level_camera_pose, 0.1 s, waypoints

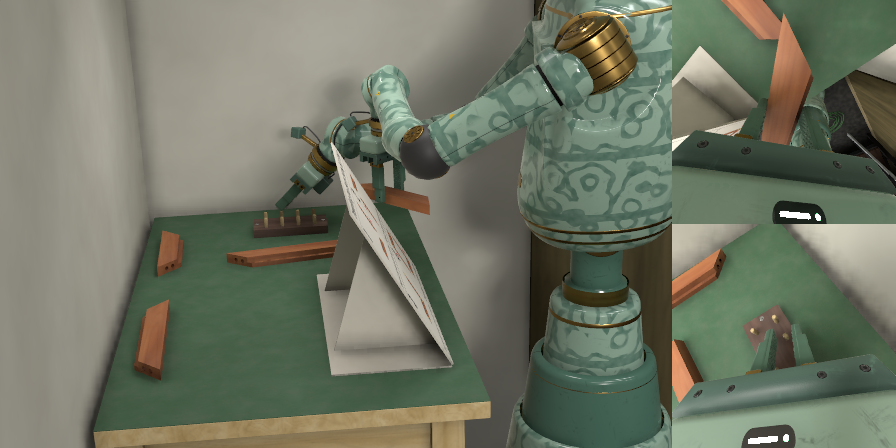R -146 704 2176, -67 71 20, 29 0 96, 22. L 76 632 1979, 1 100 0, 73 0 69, 44. Base. Camera 765, -2 33 94, 100 5 0
R464676794433571520529500596022 L519658745501600500573500569044 B500500500

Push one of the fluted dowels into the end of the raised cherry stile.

R463676794432571520529501596022 L520671747500600500573500569034 B500499500
